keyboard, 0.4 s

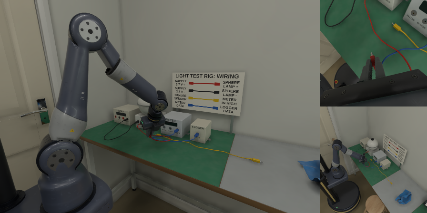R -60 324 714, -23 87 44, 87 -2 49, 11. Base. Camera 412, 0 24 97, 100 2 0

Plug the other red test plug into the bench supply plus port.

> a57 r14 w67 e13 x11
